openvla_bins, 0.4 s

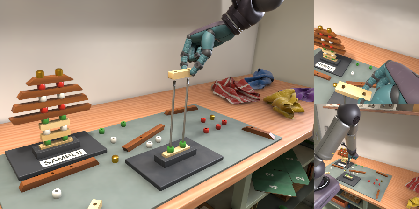R 78 -88 651, -38 92 3, -63 -28 72, 6, tips 15 31 124, 16 59 125, 7 45 62, -10 43 55, -22 42 51. Base. Camera 394, 4 -94 -33

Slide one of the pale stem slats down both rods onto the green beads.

127 135 131 128 128 128 0 128 128 128 128 128 128 128 128 128 128 128 128 128 128 128 128 128 128
